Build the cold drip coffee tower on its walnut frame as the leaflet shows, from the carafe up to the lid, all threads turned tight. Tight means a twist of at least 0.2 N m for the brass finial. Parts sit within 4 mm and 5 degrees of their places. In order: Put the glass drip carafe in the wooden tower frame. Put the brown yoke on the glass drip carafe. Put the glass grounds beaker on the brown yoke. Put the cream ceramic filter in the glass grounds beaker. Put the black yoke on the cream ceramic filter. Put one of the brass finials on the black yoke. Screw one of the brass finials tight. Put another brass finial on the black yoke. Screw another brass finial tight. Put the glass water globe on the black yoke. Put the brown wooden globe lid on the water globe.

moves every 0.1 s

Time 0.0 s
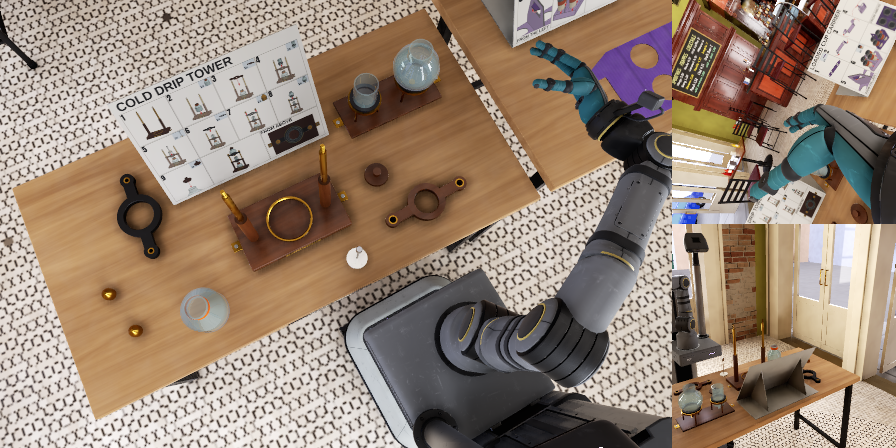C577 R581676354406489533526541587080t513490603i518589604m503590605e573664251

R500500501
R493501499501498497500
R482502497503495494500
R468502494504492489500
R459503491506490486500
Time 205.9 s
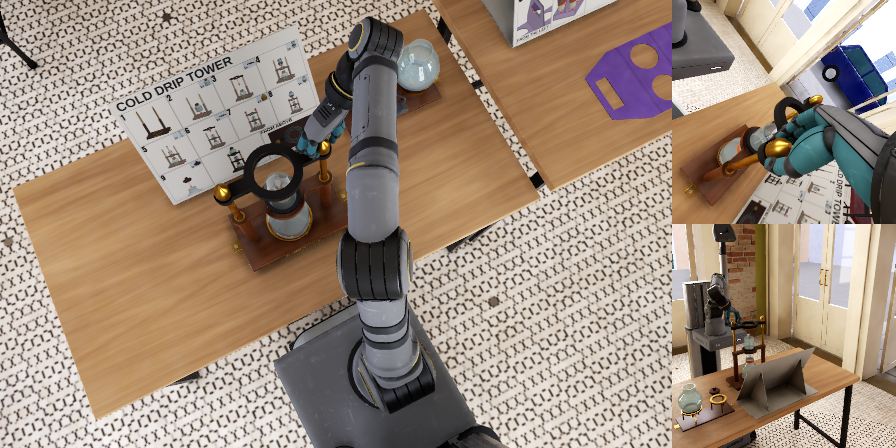C577 R498708335500600500419500441025t513521605i518558606m504558606e515659275

Rt500505500i500501500m500499500
Rt500505500
R501501501500504500500t501508497i499492498m500495498
R500501500500519500500t502517494i499485496m500491497
R500500500500536500500t503524489i499480493m500487495
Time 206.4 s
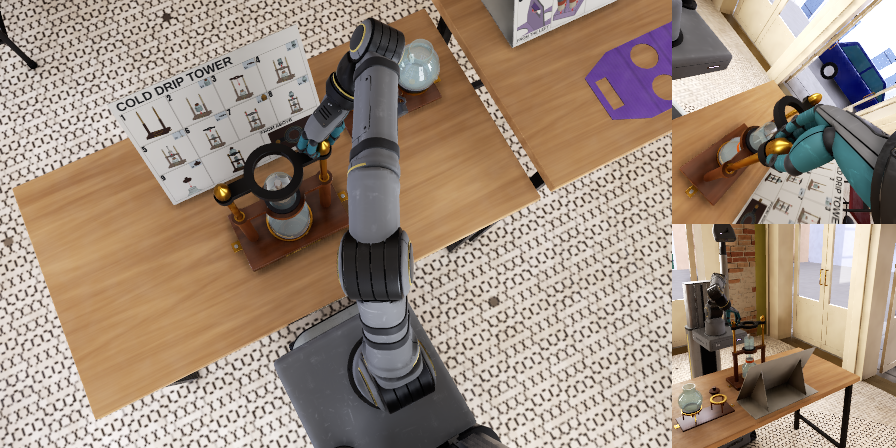C577 R498709335500600500416500446019t513525604i518557605m503557605e516659274

R500499500500549500500t502524490
R500499500500554501500t501521492i500485495m501490496
R500499500500556501500t500517494i500487496m501492497
R500499500500556501500t501520493i499486496m501491497
R500499500500556500500t501523491i498484495m501490497
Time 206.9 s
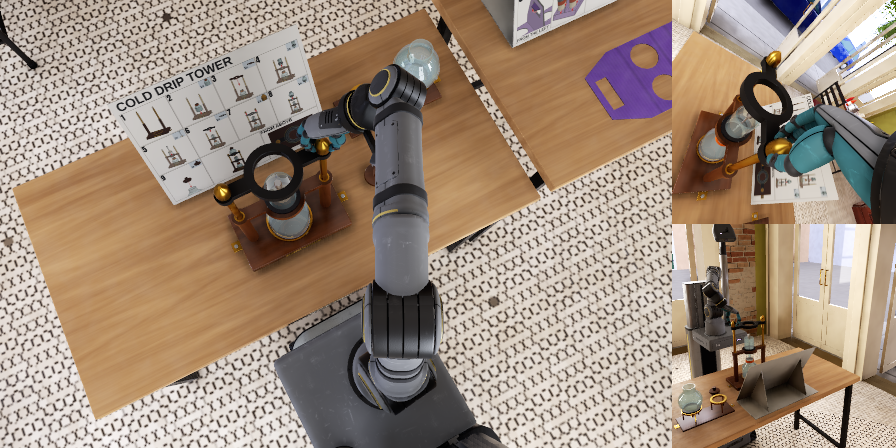C577 R498709335500600500401500513018t513525604i519556605m503556605e523650255

R500500500500556500500t502524490m501489496
R500500501500556500500i499483494
R500500501501552500500
R500499502501536500500
R500499502501519500500
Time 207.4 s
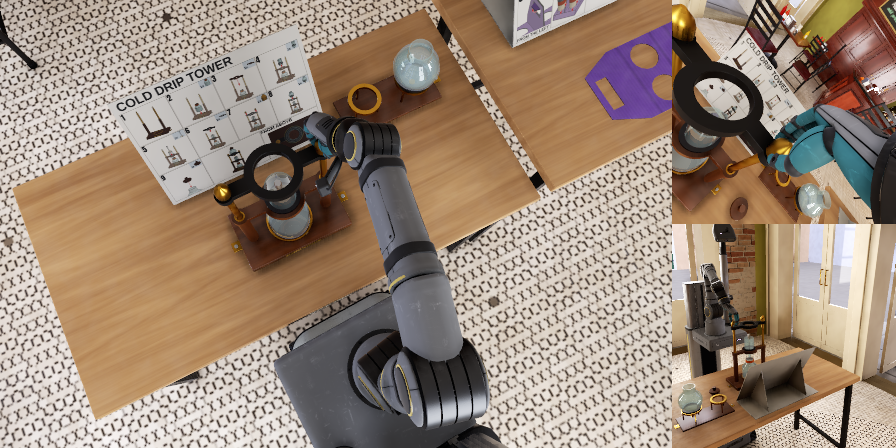C577 R497709334500600500445500584018t512525604i518556605m504557606e532648239

hold
hold
hold
R501499502500519500500
R501499502500538500500e488500490
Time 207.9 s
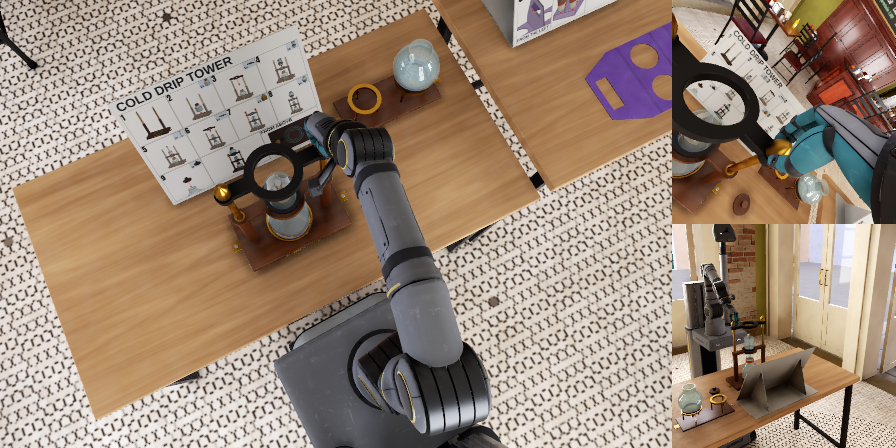C577 R497709334499600500454500589018t511525604i518555605m504557605e532648238

R500499502500553500500
R501499502500557500500t505522491i499486495m500489496
R501499502500543500500t507523491i499485495
R501499502501525500500t510524490i499484494
Rt512525490
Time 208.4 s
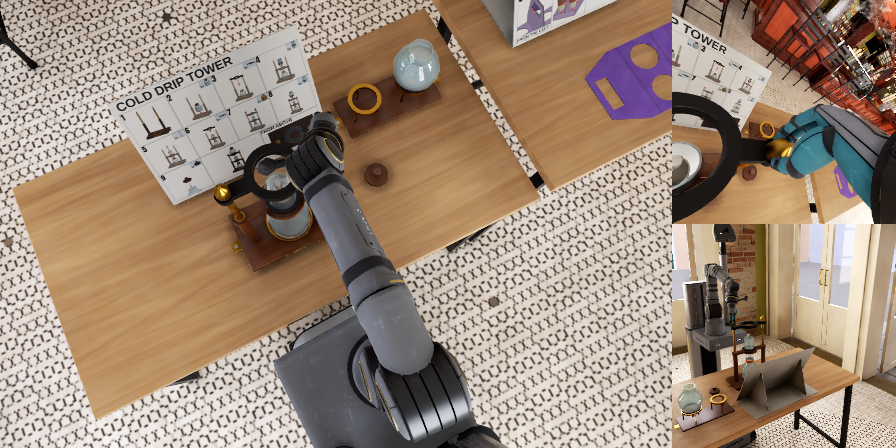C577 R497709335500600500517500599017t507525603i519554605m504555605e526648238

hold
hold
R500499501499521500500t514525490
R500499502499541500500
R500499502499557500500
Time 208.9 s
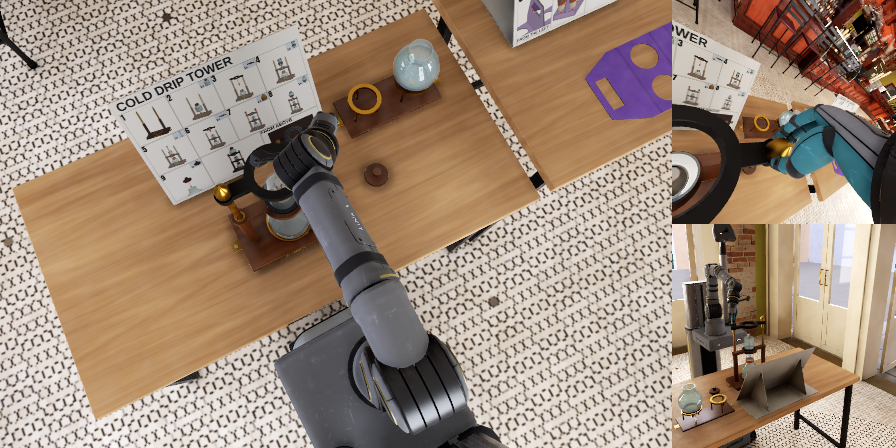C577 R497709335500600499539501592017t507525603i520554605m504555605e525648241

R500499502500558500500t515525489
R499499502501542500500
Rt519526489
Rt522526489i496484494m500494497
hold
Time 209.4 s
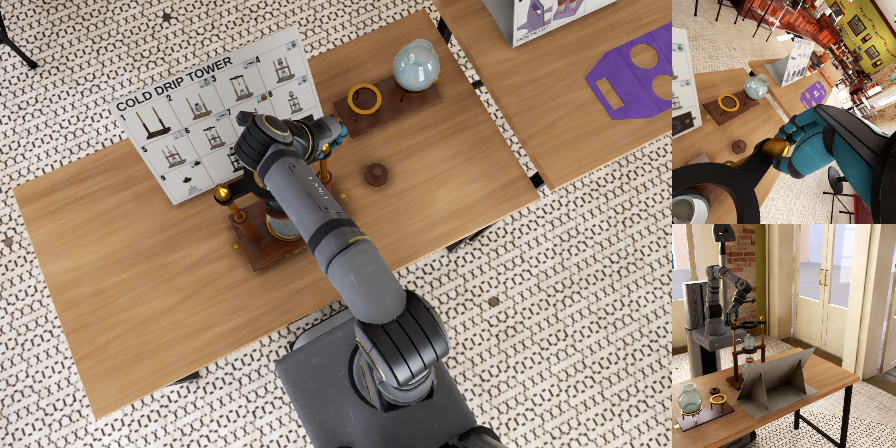C577 R498709334500600501581500559013t505527603i519554605m504551604e521650252

hold
R497499504499520500500
R497499505499539500500t520525489i500484494m500497499
R497499505500554500500
R496499506500554500500t510525491i501482494m500494499
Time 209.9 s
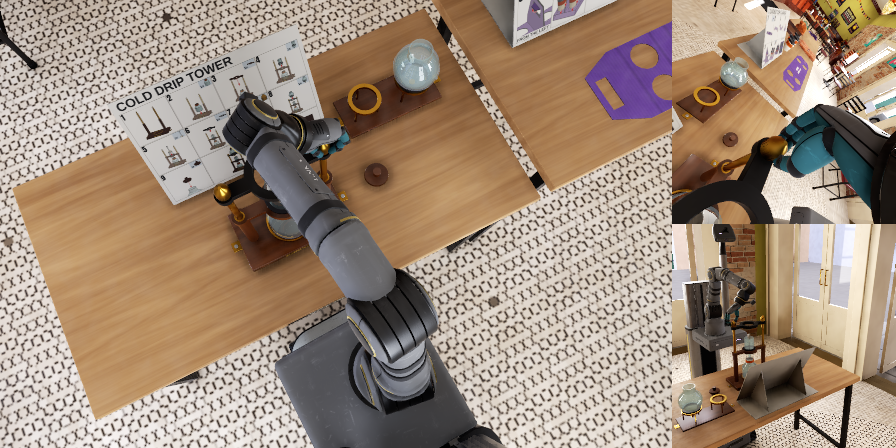C577 R498709334500600500596500528009t505529602i516554605m504549603e517652261

R497499508500539500500
Ri500481494
hold
hold
R498500507500500501500
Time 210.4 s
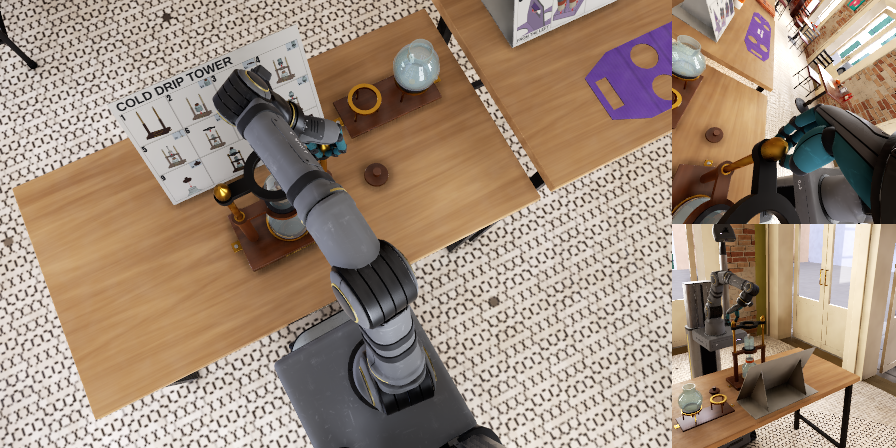C577 R498709334501600500600499493004t500533601i519553606m503548604e514656269

Rm501495498
Rt513510497i498489496m500500499
Rt512494502i499502499m500509501
Rt511483504i500511500m500515502
Rt512481503i500512500m500514502
Rt512484502i500510500m500511501
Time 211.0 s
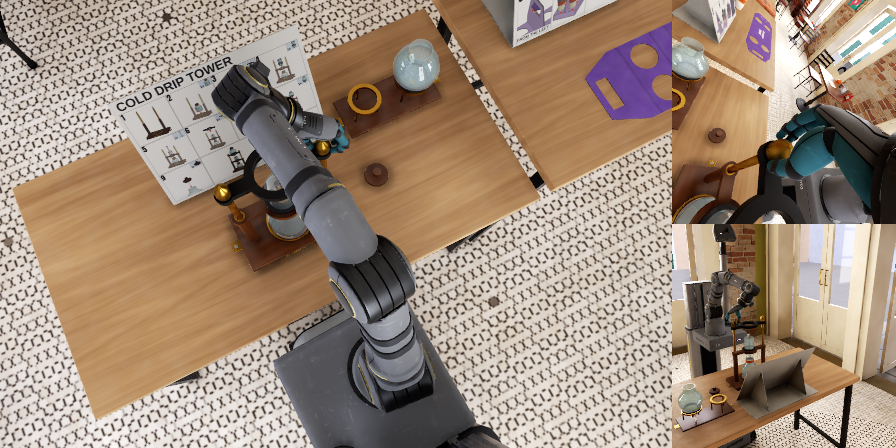C577 R497709336500600500600500494033t510517604i518563606m503562605e514657270

Rt506492500i500504500m500505500
Rt502498500m500501500
Rt499502500i500499500
R500499500t499502500
hold
hold
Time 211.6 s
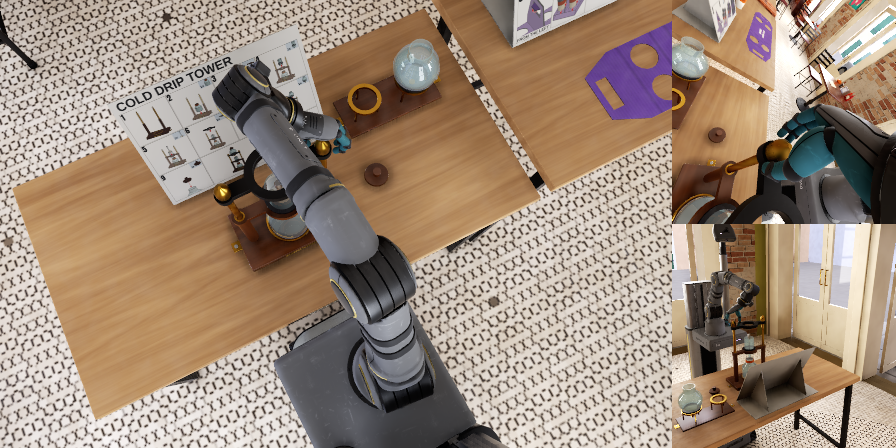C577 R497709336500600500600500494038t513514605i518565605m503565605e514657269

hold
R500500501500480500500
R500500500500460500500t500505499i500496499m500498499
R500499499501444500500t500502500i500498500m500499500
R500499498501440500500t500506499i500496499m500498499
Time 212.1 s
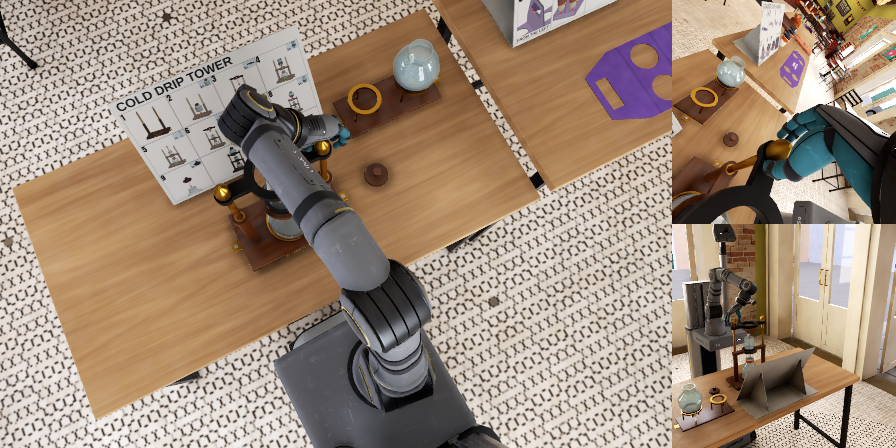C577 R497709336500600500595500530034t513516604i518563605m503563605e517652261

R500499499500440500500t500499500i500500501m500500501
R500500499500440500500i500501500
R501500499500440500500
R501499499500440500500
R501499500500441500500m500500499
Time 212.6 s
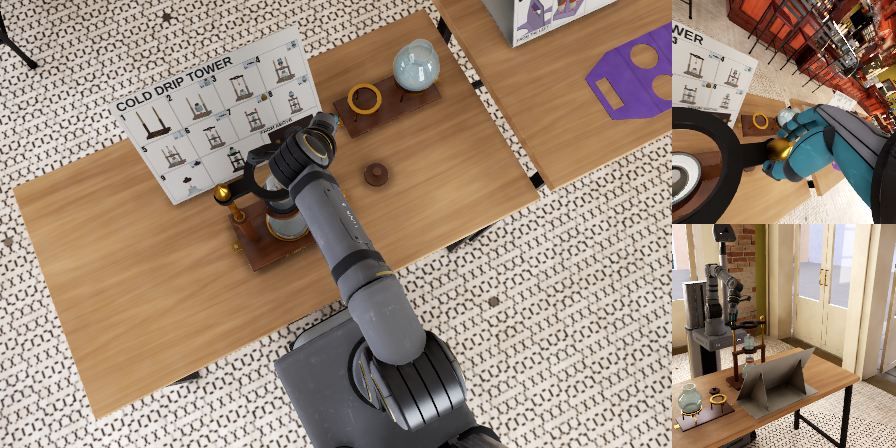C577 R497709335500600499526501597035t513516604i518563605m503564606e525648241

R501499500501442501500
R502499501501443501500
R502499501501445501500
R501499502501458501500
R500499502500476501500
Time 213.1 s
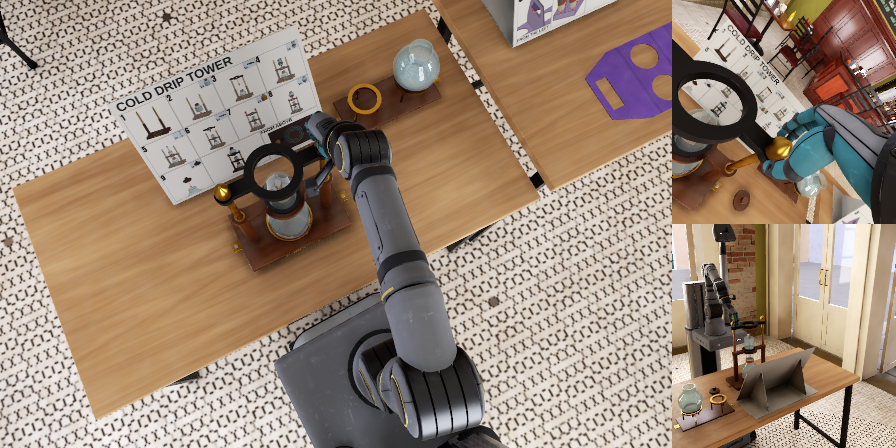C577 R497709334500600501451500587035t513516604i518563605m503563605e530648237

hold
hold
hold
Ri500499500
Rt500504500i500496500m500496500
hold
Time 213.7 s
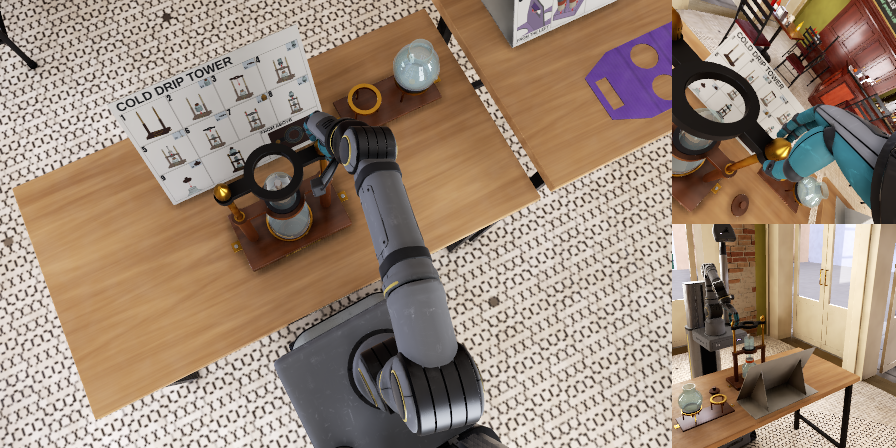C577 R497709335500600500448500585032t513517604i518561605m503562605e530648238

Ri500496500m500496500
Rt500503500i500496500m500496500
Rt500503500i500496500m500496500
R500500501500501500500i500496500m500496500
R500500501500503500500t500503500i500501500m500496500
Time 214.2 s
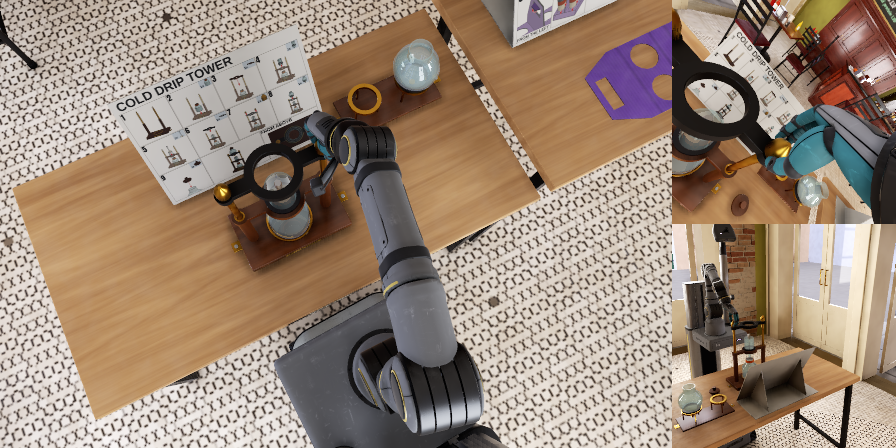C577 R497709335500600500449500586023t513521604i518557605m503556605e530648239

R500500501500515500500t500503500i500501500m500496500
R500500501500528500500t500504499i499496499m500499499
R500500501500538500500t501517495i499487497m500495498
R499500501500539500500t503528489i499479493m500490496
R500499501501529500500t504530486i499479491m501488495
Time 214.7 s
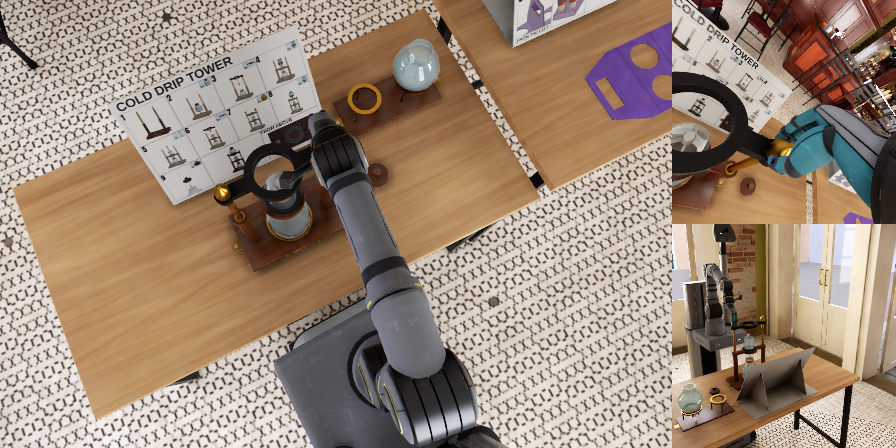C577 R497709335500600500489500599018t511525604i518554605m503556605e528648236

Rt505527488i499481493m501487495
Rt507530486i499480492m501486494
Rt509530486
hold
Rt507528488i495484493m500488495
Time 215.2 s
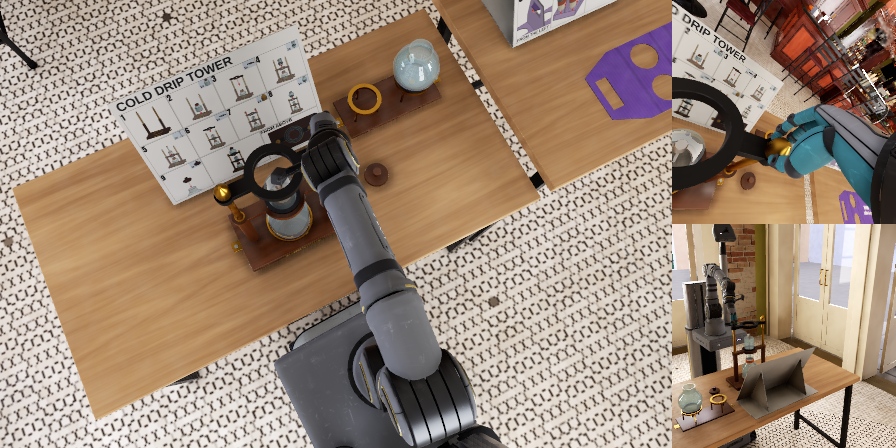C577 R497709335500600501497499600016t512525603i523552605m504555605e528648236

Rt506521492i494488495m500491496
R499499501499506501500m500491497
R500500501499518501500t507523491i495486494
R500500502500528500500t508526489i496483493m501489496
R501499502500534500500t509529487i497481492m501488495
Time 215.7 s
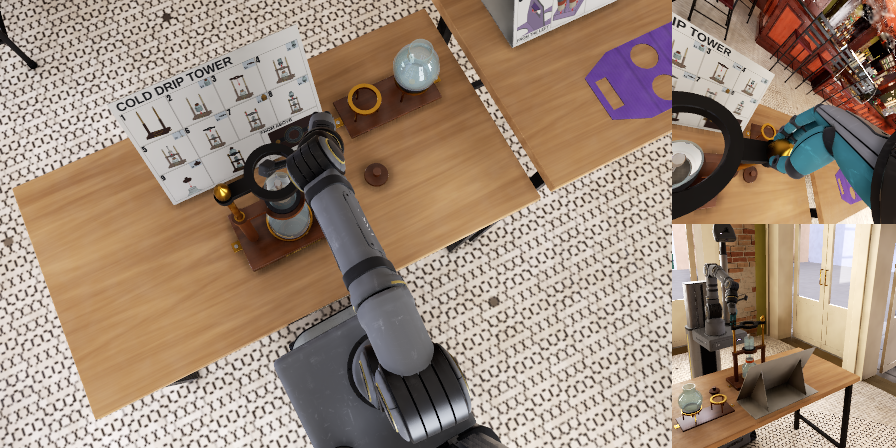C577 R496709335500600500518500598017t508525603i519553605m502556605e526648237

R502499502500529500500t511531486i498480492m502486494
R504499501500519500500i498481492
Rt515531485
R503499501
Rt517531485m500485493
hold
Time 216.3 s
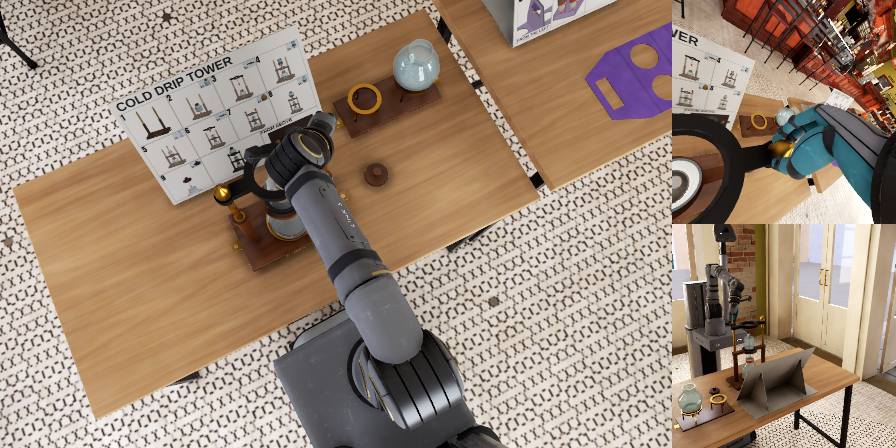C577 R496709335500600500538500593016t506525603i521550604m504556605e525648241

Rt510517495i497491497m500492497
Rt500501500i501500500m500500501
Rt500499500i500501500m500501500
Rt500499500i500502500m500501500
Rt501499500i499502500m500502500
R501500500t501498500i500501500m500503500
Rt504491500i500509500m500508500
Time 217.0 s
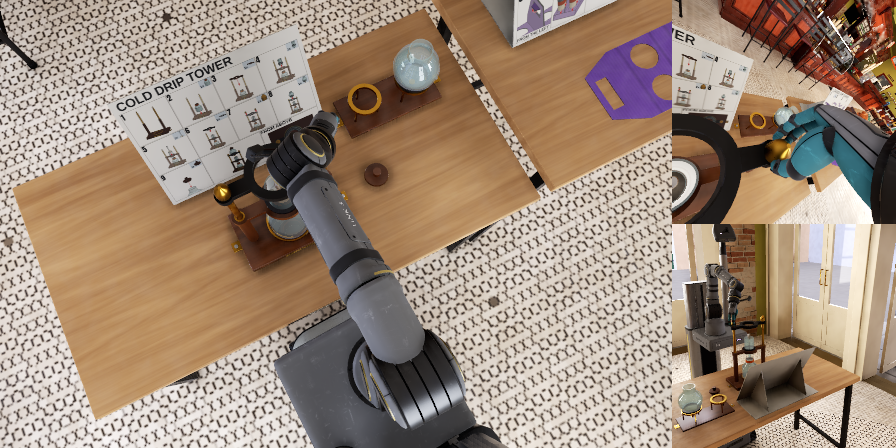C577 R497708335500600500539500592022t505522603i521554605m504559606e525648241

Rt506490501i499512500
Rt506493501i497510500m499504500
Ri497504500
Rt502500500
hold
Ri499500500
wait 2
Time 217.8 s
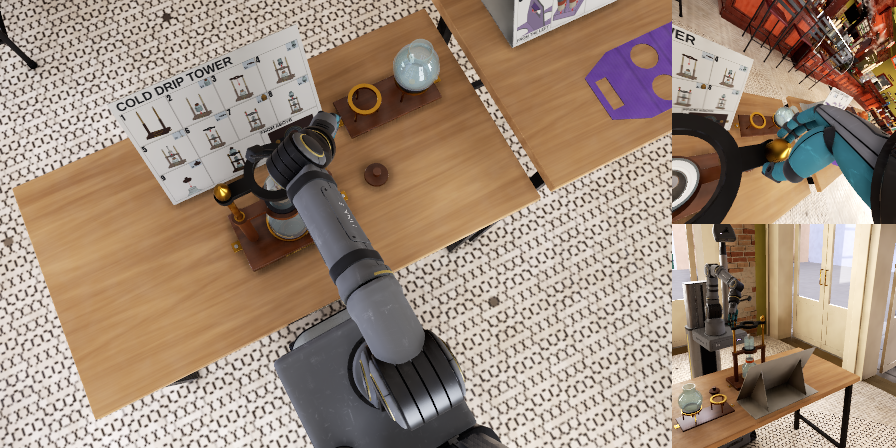C577 R497709335500600500539500592038t512514604i518565605m504565606e525648241

hold
R500488501t501494500i500506500m500506499
R501475501t501489500i500511500m500511499
R508461503502502503500t500484500i500516500m500516499
R517457506505504506500t500485500i500514500m500514500
R533463514508507509500t500490500
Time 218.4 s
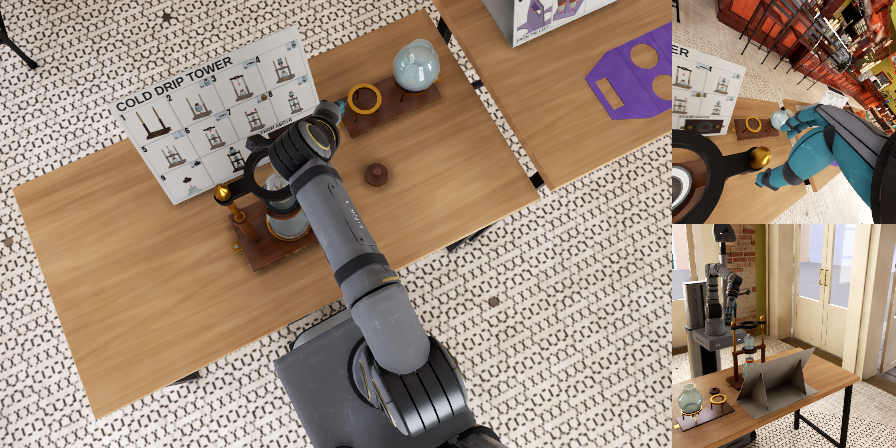C577 R499698336497600503540499592067t513499605i518580605m503579605e526648238

R547475520510509511500
R555492527511511512500t500499500
R557506530511512513500m500501500
R554519533511512513500
R551527534511512513500
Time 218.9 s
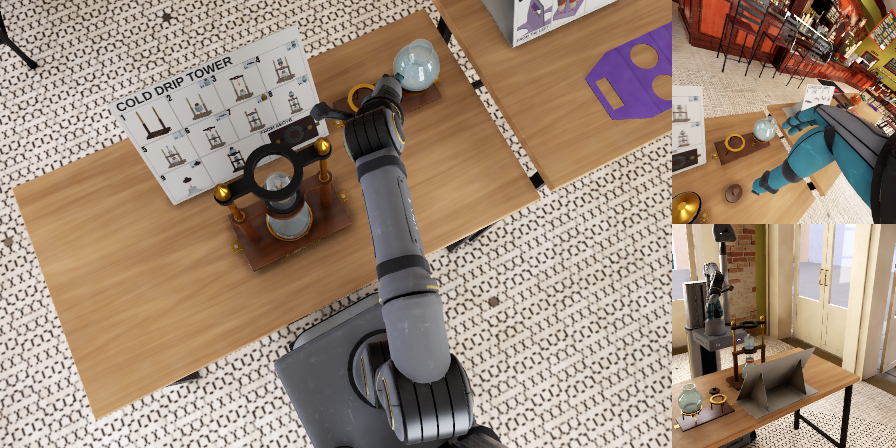C577 R520694347481596520555494583076t513495604i518584605m503584605e527648237

R548533535512512513500
R544537535512513513500
R540540535512514513500
R536543536511514513500
R534545537511514512500
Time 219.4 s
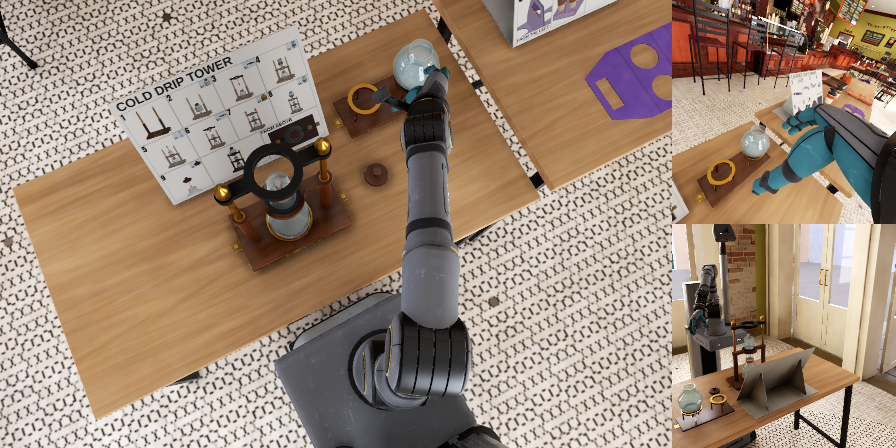C577 R539709362469586540571493570076t513495604i518584605m503584605e528649249

R531547538511515512500
R528548539511516512500
R524548539511516511500
R522547541512516510500
R519546542512517509500
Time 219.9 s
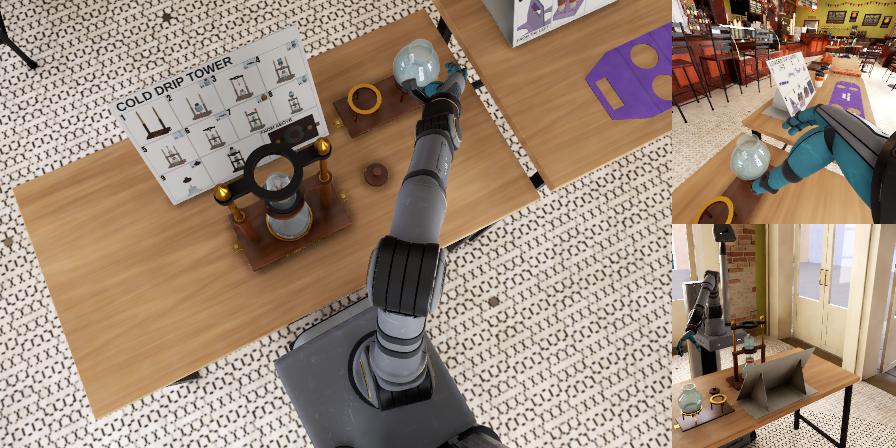C577 R552729379467572561586497550076t513495604i518584605m503584605e523657273

R514546543512518508500
R508544543511517507500
R501537537508514505500
R496528530506509503500
R495517518503505502500
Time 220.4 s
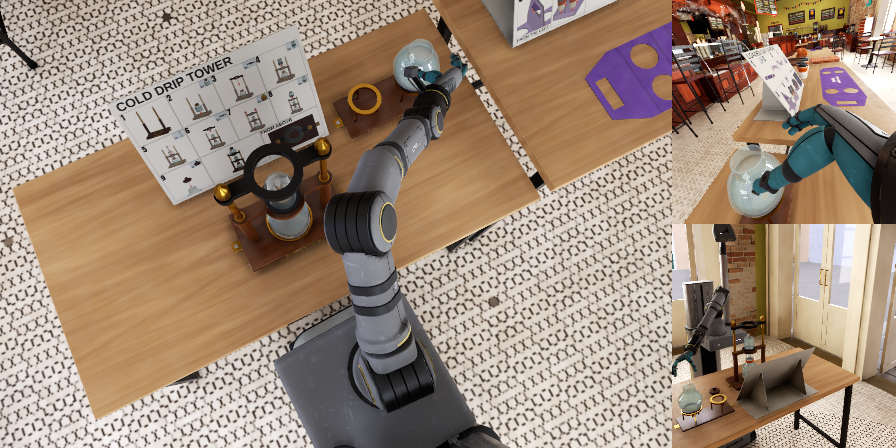C577 R556746396476560576595500530076t513495604i518584605m503584605e511678293

hold
hold
hold
hold
R498506507
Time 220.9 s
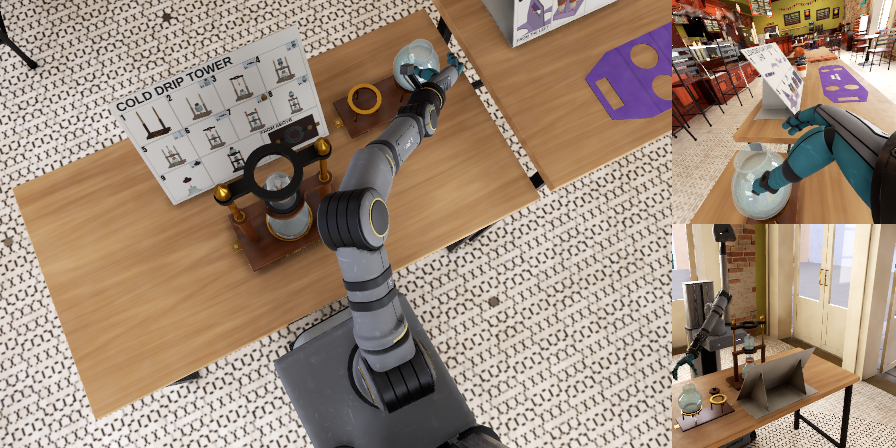C577 R555748398477559578596500528076t513495604i518584605m503584605e509682295

R496511513
R495516519
R494517521
R494517521
R493515520
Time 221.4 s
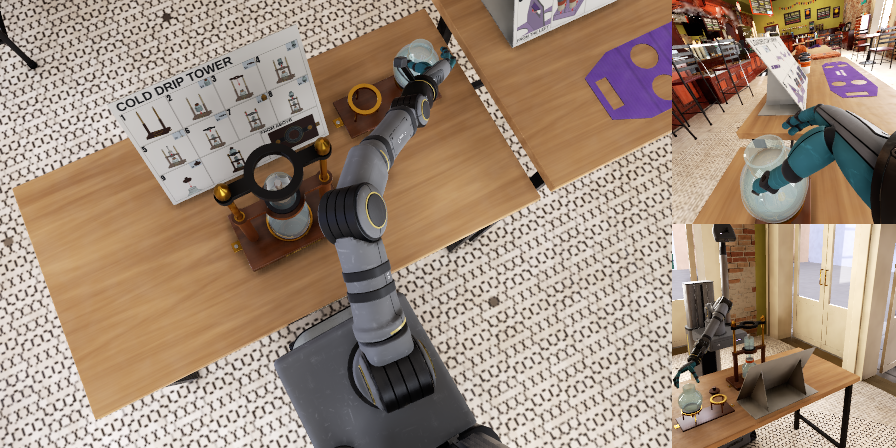C577 R553755407477559577596501528076t513495604i518584605m503584605e510691299

R495512516
R496509511
R498505506
hold
hold
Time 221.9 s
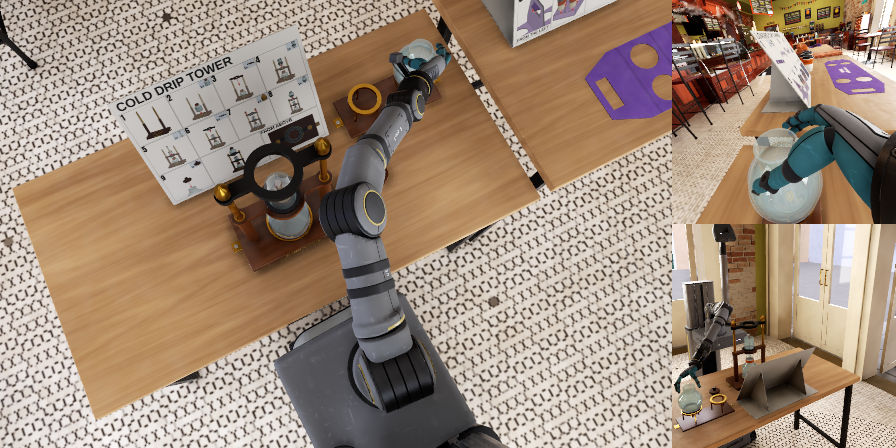C577 R552758411477559577596500528076t513495604i518584605m503584605e510697301

hold
Rt502512500i500492501m500487500
Rt503522502i500485502
Rt503526501i502486502m499490502
Rt502525499i502484500m499487498
Rt502525497i502484499m499485497
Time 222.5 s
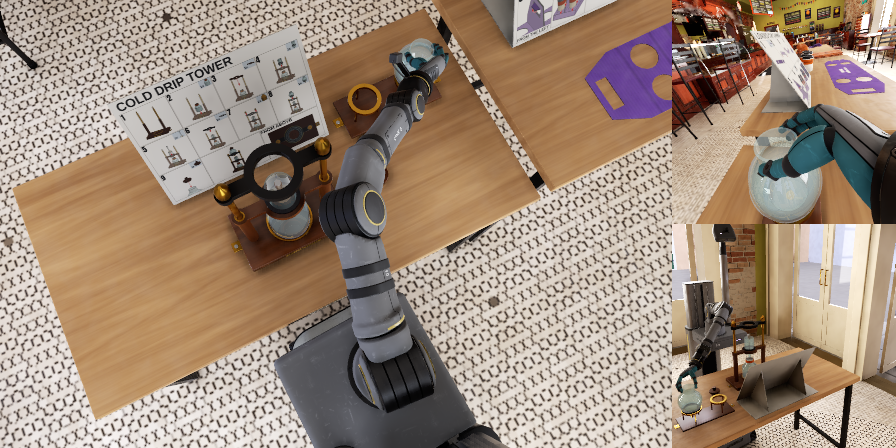C577 R552758411477559578596500528049t515511606i520573607m503572606e510697301

Rt501524497i502484499m500485497
Rt500525497i501484499m500488498
hold
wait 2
R500490500
R500481500
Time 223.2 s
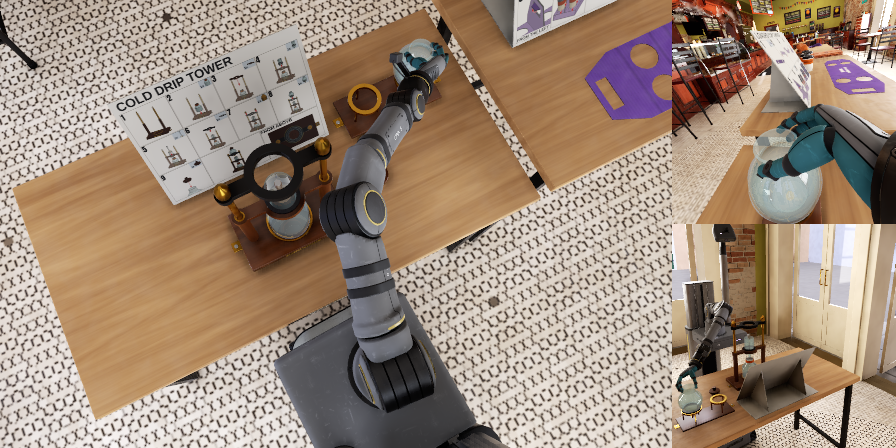C577 R552758411477559577596501528048t514510607i522570607m502571605e510697301

R501470500
R501466500
R501467500
R500472500
R500482499
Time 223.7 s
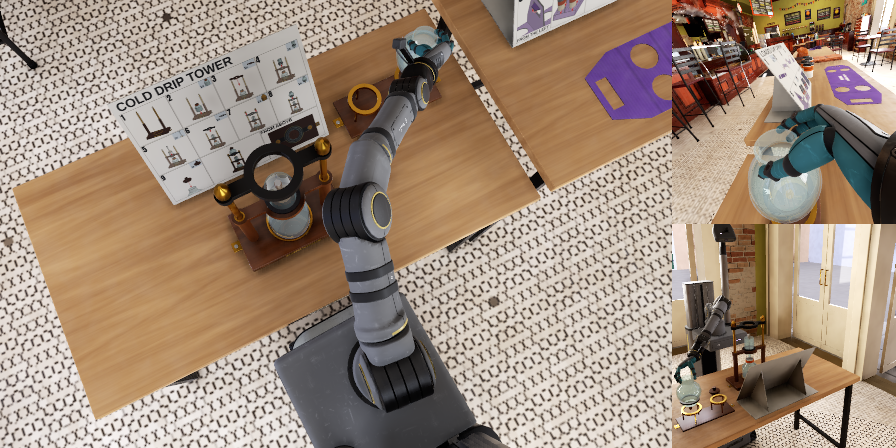C577 R552746411477559577596500528048t513510607i522570607m502571605e511689299

hold
hold
hold
R499487498500497500500
R497473494500494500500
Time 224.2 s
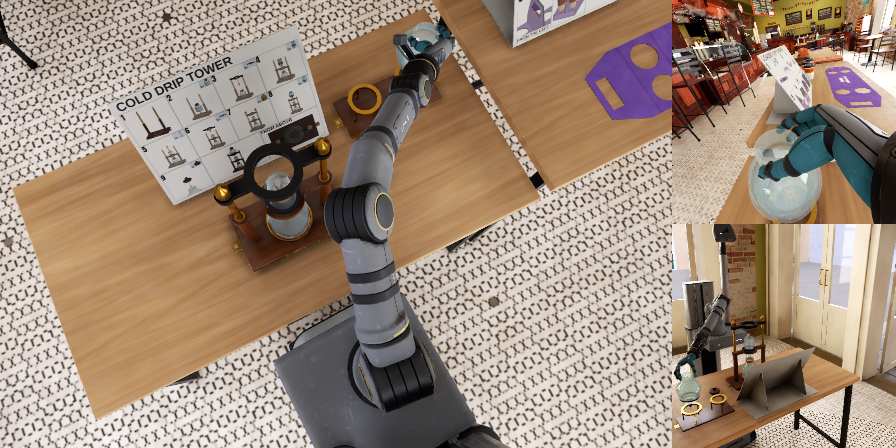C577 R552741411476559577595501530048t513510607i522570607m502571605e512687298

R493457486500489500500
R488448479500486500500
R482443473500485500500
R478442469500486500500
R474443467500488500500
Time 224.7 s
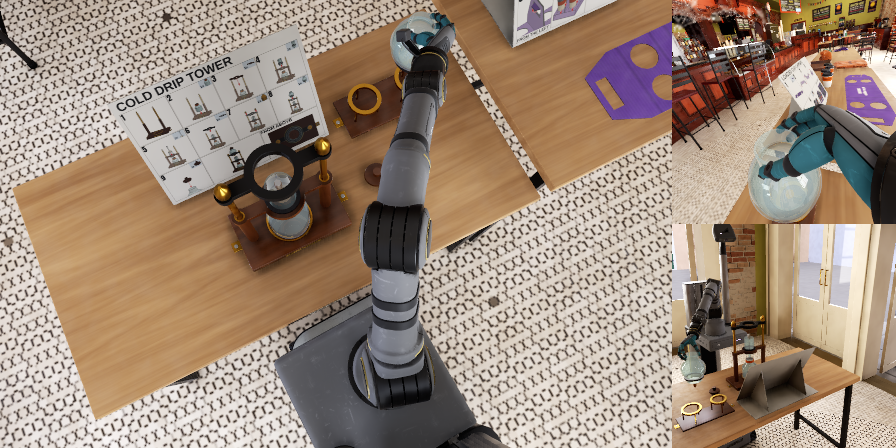C577 R545719400462559571588501547048t513510607i522570607m502571605e523666285

R472445466499490500500
R470446466499492500500
R469448466499494500500
R467449465499496500500
R465451465499497500500
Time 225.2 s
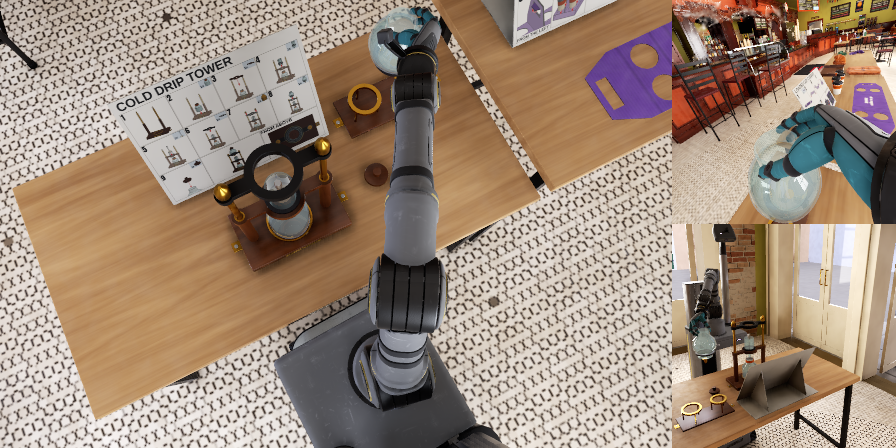C577 R531697386455559567583500556048t513510607i522570607m502571605e524653265

R463453464
R463454464499500501500
R462456463499502501500
R461457463500503501500
R460459462500504500500e513497472
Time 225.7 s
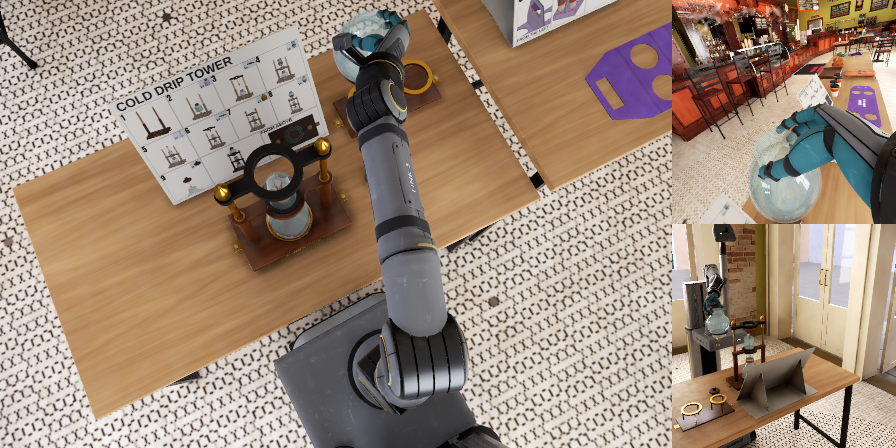C577 R516679372455560566583501555048t513510607i522570607m502571605e527648247

R458460462500505500500
R457463460499507500500
R455466458499507501500
R455470456499508501500
R456475453499508500500
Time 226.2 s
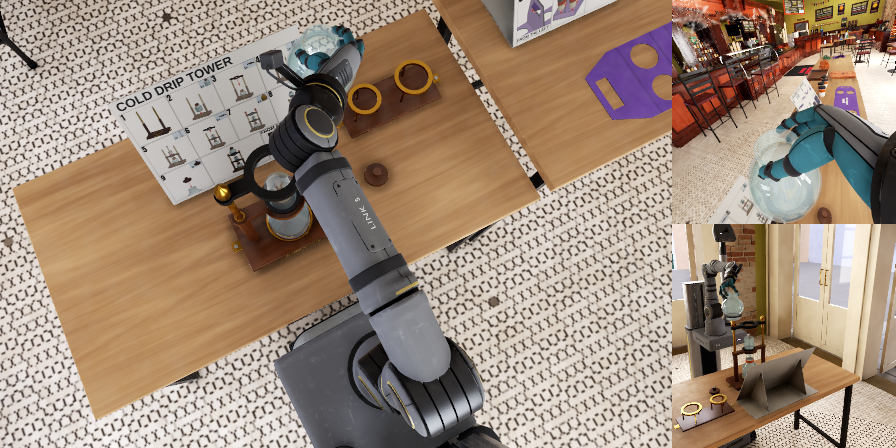C577 R496663352462560570589502546048t513510607i522570607m502571605e530648239

R456481450500509500500
R458488447499509500500
R462499445499510501500
R467510445499510501500
R476524456499509500500
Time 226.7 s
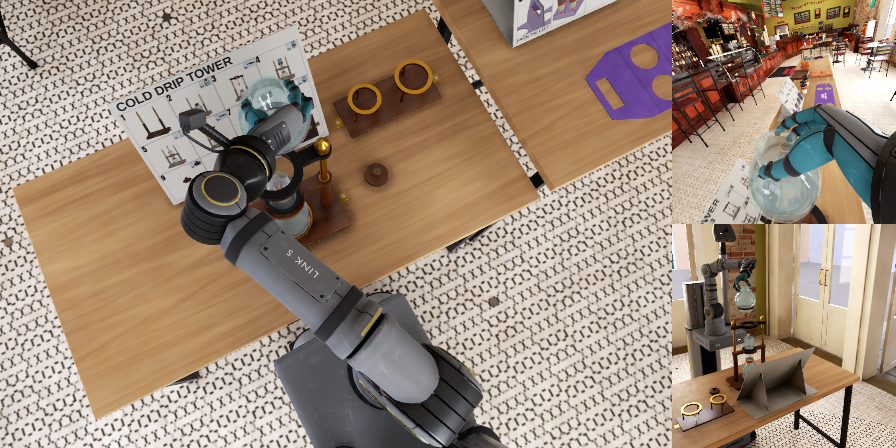C577 R479661329472560575594503534048t513510607i522570607m502571605e529648237

R485534469500508500500
R493537485
R497534494
R500528499
R500525500
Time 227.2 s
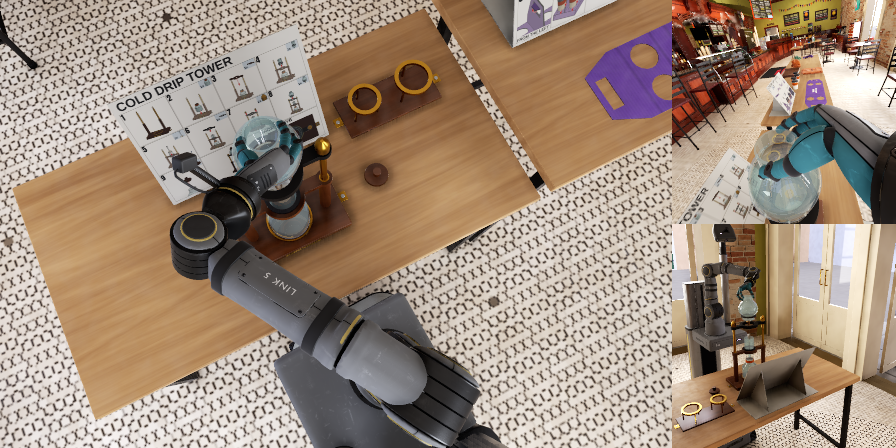C577 R476676324476560577596502528048t513510607i522570607m502571605e528648236

R501517501
R501508501499500500500
hold
hold
hold
hold
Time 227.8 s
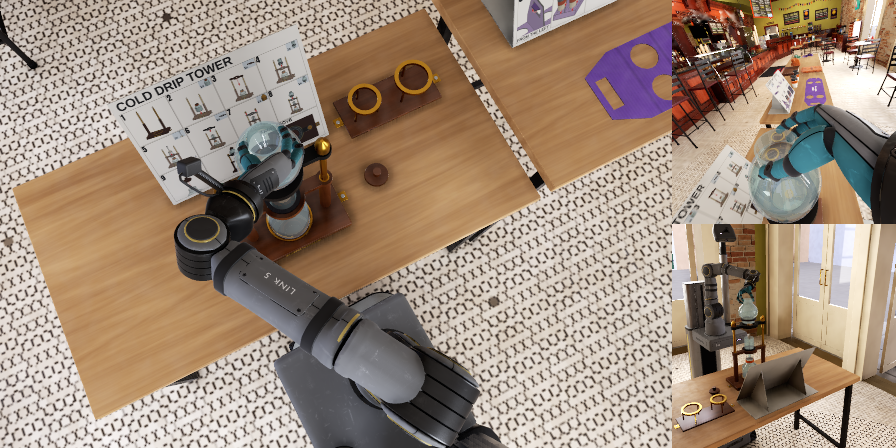C577 R476679324476560576596503528048t513510607i522570607m502571605e528648236

R500503500
R500506499
hold
hold
R500500500
hold
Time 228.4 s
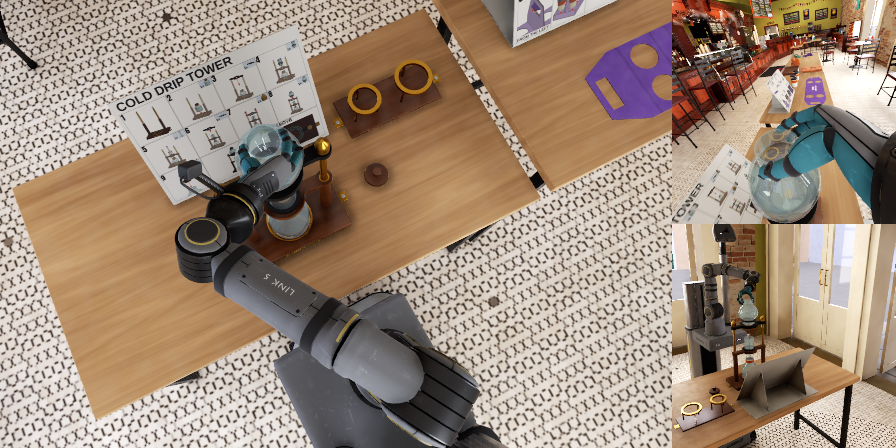C577 R476681323476560576596503528048t513510607i522570607m502571605e528648236

hold
R501501501
R501503501
R501507501
R500510500
R500511500
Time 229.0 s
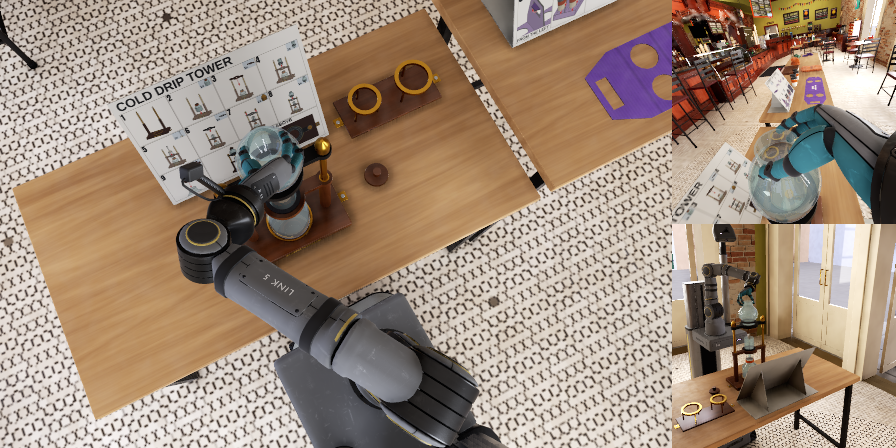C577 R476683323476560576596503528048t513510607i522570607m502571605e528648237

R500510500
hold
R501502501
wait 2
Rt500513499i499493500m500494499
Rt499500500i499500500m500500501
Rt499500500i499500500m500501500
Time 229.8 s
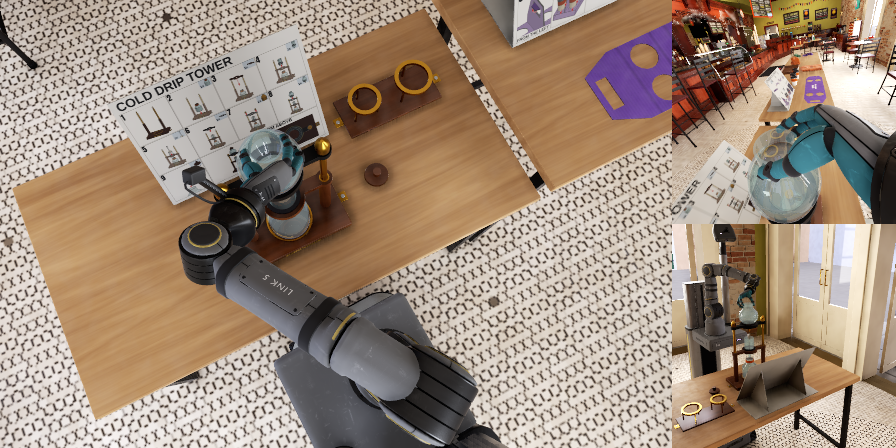C577 R476685323476560576596503528051t514508607i522571607m502572606e528648237

Rt500501500i500499500m500499500
Rm500499499
Rm500499500
Rm500499500
Rt499503500
Rm500498500
Rt499504500i500497500
R502496496i500498500
R505489487
R509481477499501500500i500498500
R513473470496502499500
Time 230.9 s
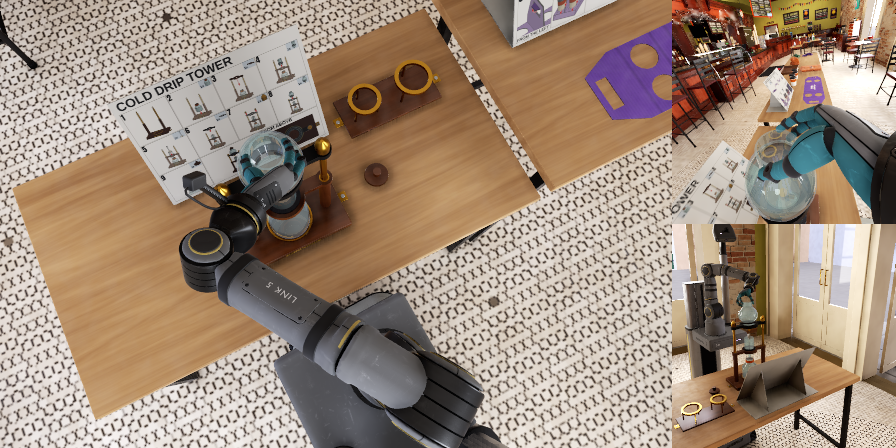C577 R477684321476560576596503528051t513508606i523571607m502572606e530648234

R522471478492504498500t500504500
R535474495486506496500t500504501m500498499
R546485516483507496500t500495500i498504500m500504500
R551498530482505496500t500491499i497507499m501509500
R551511537484502497500t500491498i496508499
